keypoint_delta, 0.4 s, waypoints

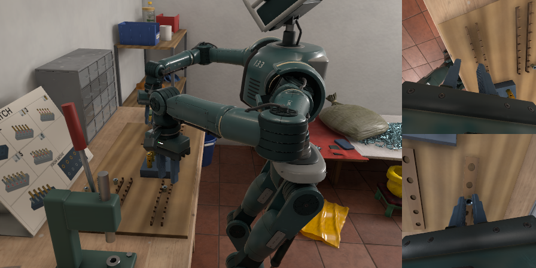R -194 517 1213, -12 99 -10, -95 -14 -28, 14. L -74 466 731, 1 100 1, -82 0 57, 32. Base. Camera 598, 1 42 91, 100 -3 0

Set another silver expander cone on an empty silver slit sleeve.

R585488416463495484498494478
